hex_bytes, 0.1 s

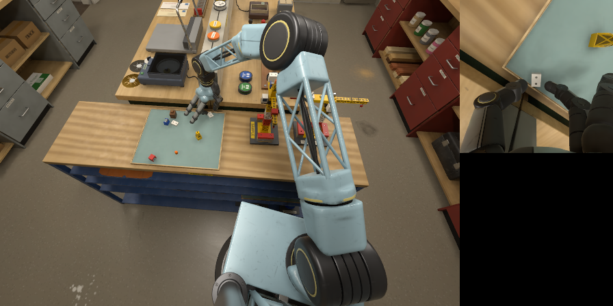R -106 810 722, 0 100 -1, -84 -1 -54, 33, tips 0 -30 176, 30 122 159, 0 27 178, -30 125 157. Base. Camera 1698, 0 87 49, 100 0 0

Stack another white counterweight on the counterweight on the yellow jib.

7F580A8117F28007FAC8E800800800800800800800800800800800800800800800
